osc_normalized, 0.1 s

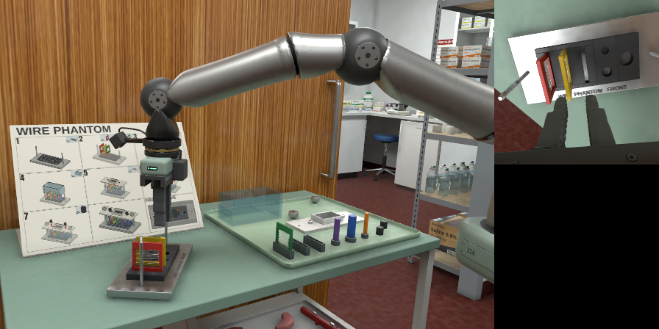R 726 -148 982, 0 0 -100, -31 -95 0, 19. Base. Camera 739 643 1242, -21 -96 -19, -98 21 4

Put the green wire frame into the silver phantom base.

[-0.117, -0.031, 0.016, 0.000, -0.002, -0.094, 0.56, 0.000, 0.000, 0.000]
